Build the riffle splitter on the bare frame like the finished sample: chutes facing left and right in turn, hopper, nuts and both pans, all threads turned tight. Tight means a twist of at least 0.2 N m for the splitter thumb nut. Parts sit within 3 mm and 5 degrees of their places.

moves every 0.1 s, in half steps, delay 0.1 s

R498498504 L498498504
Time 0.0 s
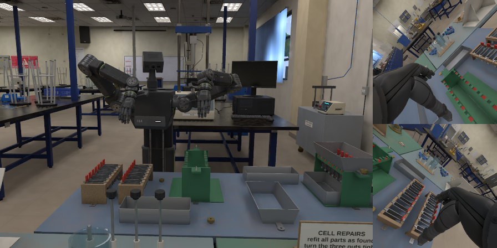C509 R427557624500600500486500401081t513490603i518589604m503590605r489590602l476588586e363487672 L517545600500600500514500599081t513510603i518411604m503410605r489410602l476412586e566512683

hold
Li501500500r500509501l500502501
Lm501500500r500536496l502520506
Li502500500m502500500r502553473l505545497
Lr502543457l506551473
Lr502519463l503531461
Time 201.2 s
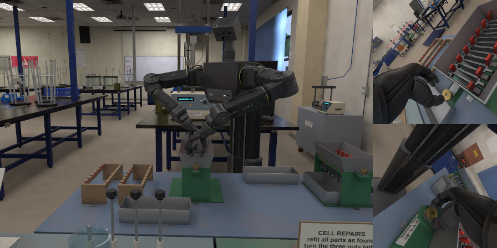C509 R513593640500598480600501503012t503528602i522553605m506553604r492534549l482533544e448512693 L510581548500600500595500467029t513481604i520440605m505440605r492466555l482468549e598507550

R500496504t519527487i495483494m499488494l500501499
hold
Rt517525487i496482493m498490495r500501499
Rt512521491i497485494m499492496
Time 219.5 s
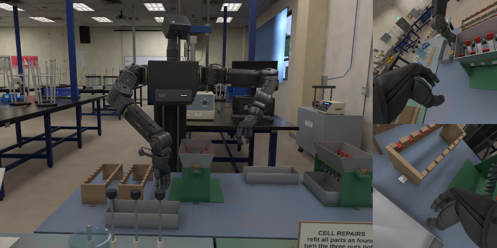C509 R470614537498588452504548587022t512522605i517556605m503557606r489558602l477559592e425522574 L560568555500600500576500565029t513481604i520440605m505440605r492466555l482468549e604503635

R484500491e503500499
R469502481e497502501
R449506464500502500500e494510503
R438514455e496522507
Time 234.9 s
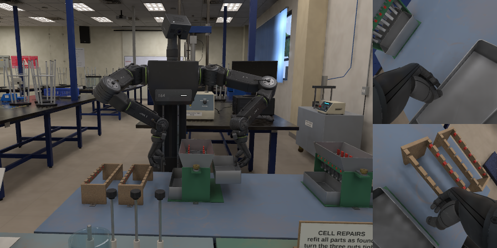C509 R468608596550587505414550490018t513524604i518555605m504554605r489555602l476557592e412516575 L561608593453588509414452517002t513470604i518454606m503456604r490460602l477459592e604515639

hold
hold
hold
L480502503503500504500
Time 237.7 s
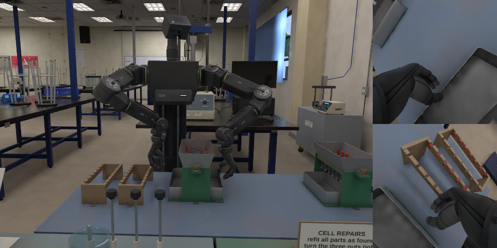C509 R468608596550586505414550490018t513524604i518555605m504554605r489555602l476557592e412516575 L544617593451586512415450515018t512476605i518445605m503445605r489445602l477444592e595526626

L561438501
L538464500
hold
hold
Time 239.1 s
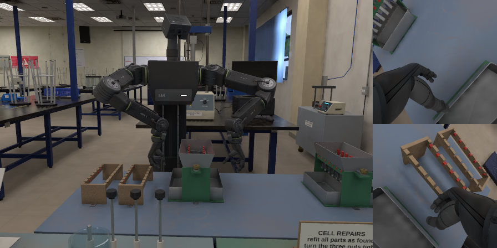C509 R468608596550587505414550490018t513524604i518555605m504554605r489555602l476557592e412516575 L554607593451586512415450515072t513504605i520417606m505421608r491468571l481465574e602517634

Lr500499496l501499492
Lr500500499l501500498
Lt500491501i500505500m500505499r500500499l500500498
Lt500485501i500511500m500511499
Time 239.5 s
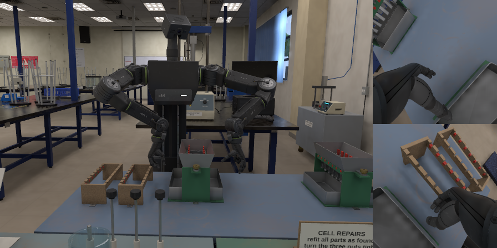C509 R468608596550587505414550490018t513524604i518555605m504554605r489555602l476557592e412516575 L554607593451586512415450515081t513510603i520413605m505411606r492467557l482468552e602517634

Lt500485501i500510500m500512500
Lt500488500i500506499m500513500
Lt500487500i500507499m500512500
Lt500486500i500511500m500512500
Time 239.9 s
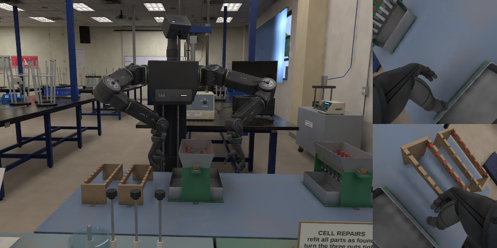C509 R468608596550587505414550490018t513524604i518555605m504554605r489555602l476557592e412516575 L554607593451586512415450515057t513494605i520424606m505424605r492467556l482468550e602517634

Lt500487500i500511500m500512500
Lt500491500i500512500m500512500
Lt500497500i500511500m500507500
Lt500497500i500506500m500505500
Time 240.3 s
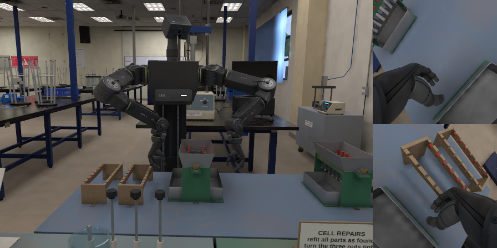C509 R468608596550587505414550490018t513524604i518555605m504554605r489555602l476557592e412516575 L554607593451586512415450515028t513479605i520437606m505440605r492467556l482468550e602517634

Lt500499500i500501500m500501500
Lt500493498i500502499m500503499r500499499l501500499
Lt500499500m500501500r500499500l501500500
Lt500494498i499505499m500503499r500500499l500500499
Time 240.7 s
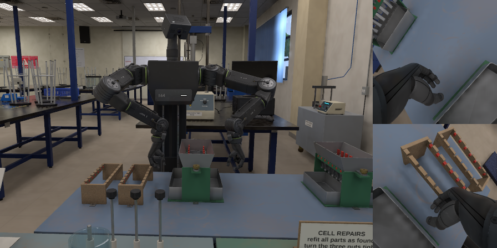C509 R468608596550587505414550490018t513524604i518555605m504554605r489555602l476557592e412516575 L554607593451586512415450515019t513476604i520443605m505444605r492466555l482468550e602517634

L492502502498498499500t500501500i500499500m500499500r500500501l500499500
L482510504498494499500t500502501i500500501m500500501
L469518504496490498500t500504501l500500501
L459526505496486498500
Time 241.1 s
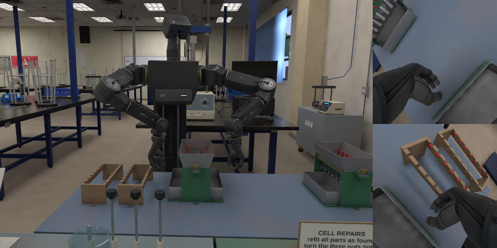C509 R468608596550587505414550490018t513524604i518555605m504554605r489555602l476557592e412516575 L553608593451586511415450514016t513474604i520445605m505445605r492466556l482467550e602517634

L452532506496482498500
L451536507496482498500r500500499
L455542508496484498500
L466552504496488498500e469538470
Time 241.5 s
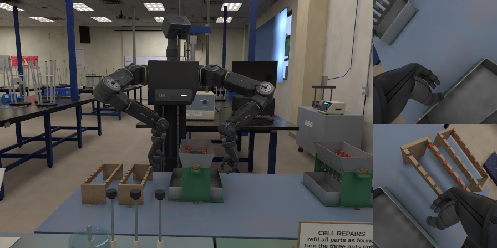C509 R468608596550587505414550490018t513524604i518555605m504554605r489555602l476557592e412516575 L546613593451587505413451507018t513476604i520446606m505445606r492466556l482467550e598523629

L479558505
L489556503
L496542503t500496500i500506499m500506499
L499524502
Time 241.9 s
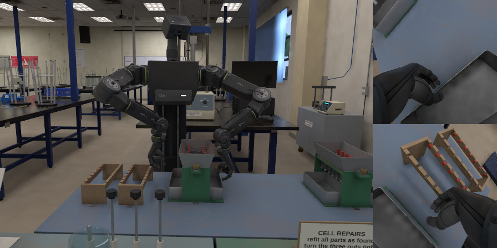C509 R468608596550586505414550490018t513524604i518555605m504554605r489555602l476557592e412516575 L542623594452588501412452503018t513476604i520446606m505445606r492466555l482467550e593529625

L499510502t500496500i500505500m500505500
Lt500496500i500504500m500504500
Lt500496500i500504500m500504500
Lt500496500i500505500m500505500
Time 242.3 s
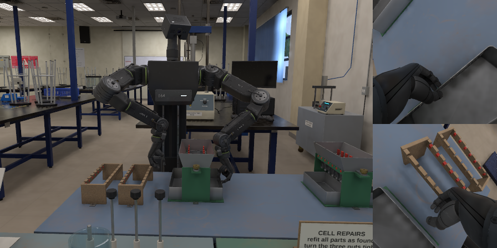C509 R468608596550586505414550490018t513524604i518555605m504554605r489555602l476557592e412516575 L542626594452588501413452503007t513472604i520452605m505452605r492466555l482467550e592531625

Lt500499500i500501500m500501500
Lt500494498i499502499m500502499l501500499
L498500499t501487496i499504498m500504497r500500498l501500498
L498500495t502484494i498507497m500506496
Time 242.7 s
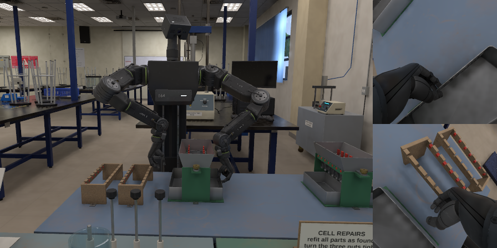C509 R468608596550586505414550490018t513524604i518555605m504554605r489555602l476557592e412516575 L542626594452588501412452503004t513470605i520454605m505454606r492466555l482467550e592531625

L499500493500502500500t501493498i499503499m500503499r500500499
Lt500502500i500499500m500500501r500500501l500500501
Lt500503501m500499501
L500498500500500500500t500503500i500498500m500498500
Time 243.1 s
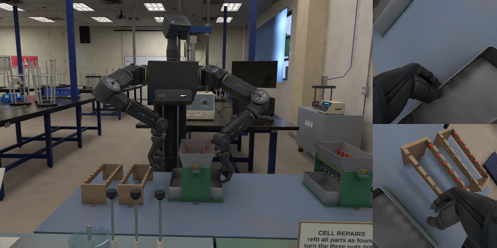C509 R468608596550586505414550490018t513524604i518555605m504554605r489555602l476557592e412516575 L542626593452588502412452503005t512471604i520454605m505453606r492466554l482467549e592531624

L499498502t500503500i500497500m500497500r500500501l500500501
Lt500503500i500496500m500497500
Lt500505500i500493500m500493500
Lt500502500
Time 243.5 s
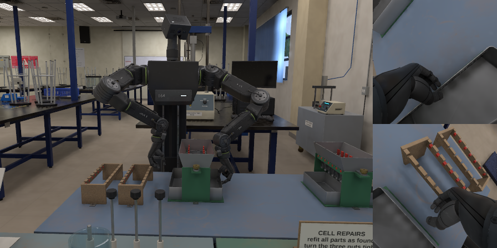C509 R468608596550586505414550490018t513524604i518555605m504554605r489555602l476557592e412516575 L542626593452588502412452503012t512475605i520450605m505450606r492466555l482467550e592531624

hold
Lm500499500
L499488502
L501466503
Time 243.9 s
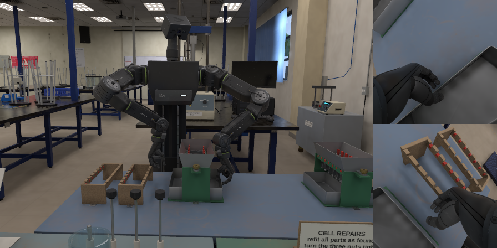C509 R468608596550586505414550490018t513524604i518555605m504554605r489555602l476557592e412516575 L542626593452588502412452503019t512476605i520445605m505445606r492466555l482467550e592531624

L518440501
L546418500e542442532
L564416500e547434543
L565430501
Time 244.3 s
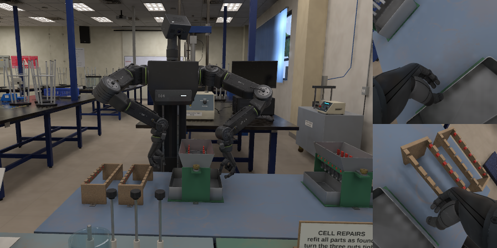C509 R468608596550586505414550490018t513524604i518555605m504554605r489555602l476557592e412516575 L546616592452588501412452503019t512476605i520445605m505445606r492466555l482467550e596526627

L549452501
hold
L509490500
hold
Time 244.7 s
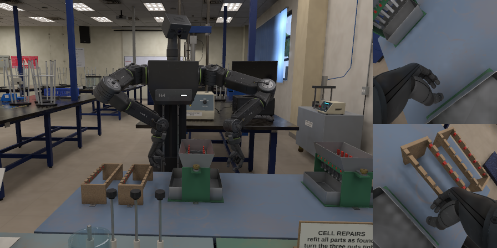C509 R468608596550587505414550490018t513524604i518555605m504554605r489555602l476557592e412516575 L554608592452588502412452503019t512476605i520445605m505445606r492466555l482467550e601518634

hold
hold
R492488502t500496500i500503500m500504500r500503500l500503500 L515486501t500502500i500498500m500497500
R483474502t500491500i500509500m500509500r500509500l500509500 L534474500t500508500i500492500m500492500
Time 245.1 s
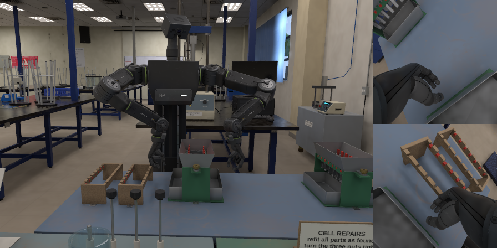C509 R468608596550586505414550490018t513524604i518555605m504554605r489555602l476557592e412516575 L554608592452588502412452503019t512476605i520445605m505445606r492466555l482467550e602518634

R469454504t500486500i500514500m500513500r500512500l500513500 L562452499t500513500i500487500m500487500
R460440503t500487500i500512500m500512500r500510500l501510500 L580438500t500513500i500487500m500488500
R461440504r500508500 L580440500
R471452503l500503500 L564452500
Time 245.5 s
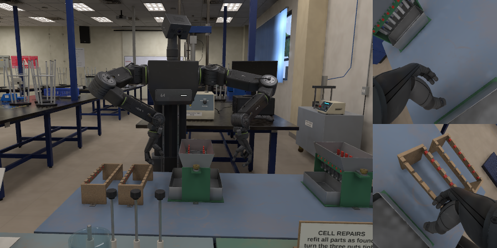C509 R463600596550586505414550490046t513510604i518569605m504568605r489568603l477570592e407511575 L565600592452588502412452503045t512489605i520432605m505432606r492466555l482467550e605513641

R483472502 L537472499
L516486500
hold
hold
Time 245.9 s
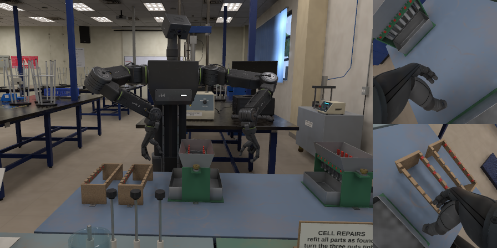C509 R461595596550586505414550490050t513508604i518570605m504570605r489571603l476572592e402506576 L572596592452588502412452503049t512492605i520430605m505430606r492466555l482467550e607509648

hold
hold
hold
hold
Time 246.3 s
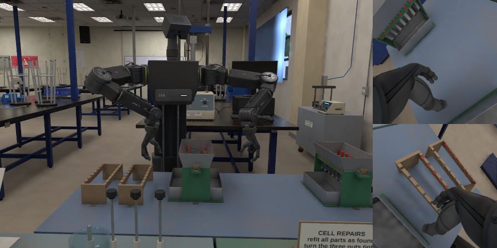C509 R461595596550587505414550490050t513508604i518570605m504570605r489571603l476572592e402506576 L572596592452588502412452503049t512492605i520430605m505430606r492466555l482467550e607509648

hold
hold
hold
hold
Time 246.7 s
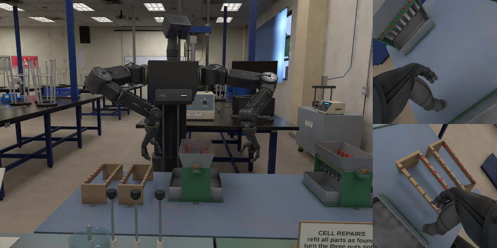C509 R461595596550587505414550490050t513508604i518570605m504570605r489571603l476572592e402506576 L572596592452588502412452503049t512492605i520430605m505430606r492466555l482467550e607509648

hold
hold
hold
hold
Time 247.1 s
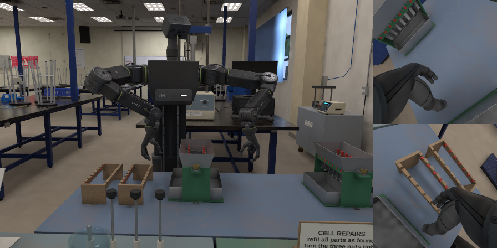C509 R461595596550587505414550490050t513508604i518570605m504570605r489571603l476572592e402506576 L572596592452588502412452503049t512492605i520430605m505430606r492466555l482467550e607509648

done
